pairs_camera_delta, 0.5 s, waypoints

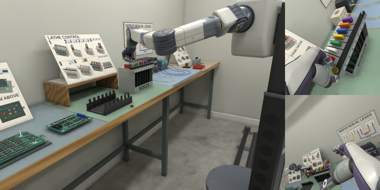R 505 -487 1499, -78 40 -48, -63 -50 60, 96, tips 15 -12 123, 21 106 124, 4 106 125, -13 107 122, -28 104 102. L -69 -187 1299, 2 95 30, 35 27 -90, 15, tips 15 -26 124, 15 -67 125, 7 -43 69, -10 -40 61, -22 -40 54. Base. Camera 1216, -1 -96 -29

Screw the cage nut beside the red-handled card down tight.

R: position x=+0 y=+0 z=+0 thumb thumb_x=+0 thumb_y=+0 thumb_z=+0 | L: position x=+2 y=-3 z=+0 rotation rx=-0.1 ry=-2.4 rz=-0.8 grip=-1 thumb thumb_x=+0 thumb_y=-1 thumb_z=+0 index index_x=+0 index_y=+0 index_z=+0 middle middle_x=-1 middle_y=+0 middle_z=+5 ring ring_x=+0 ring_y=+0 ring_z=+4 little little_x=+1 little_y=+1 little_z=+5 | base forward=+0 left=+0 turn_left=+0.0
